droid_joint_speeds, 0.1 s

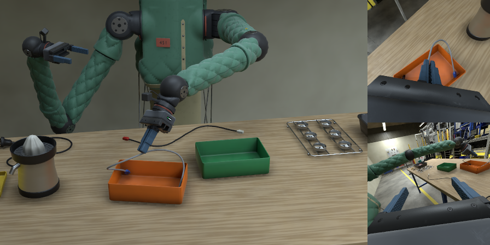R joints 17 30 32 132 -70 85 -20, 541 -370 239, 39 92 -7, 92 -39 -2, 110. L joints 97 11 -98 51 -83 41 -19, 1145 -74 141, 58 -45 -68, -77 -58 -28, 4. Torso joints 490. Camera 2577 57 886, -91 -1 -42, 0 100 -1

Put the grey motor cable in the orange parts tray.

[0.00, 0.00, 0.00, 0.00, 0.00, 0.00, 0.00, 0.00, -0.03, -0.07, -0.09, -0.13, 0.00, 0.13, 0.61, 1.00, 0.000]
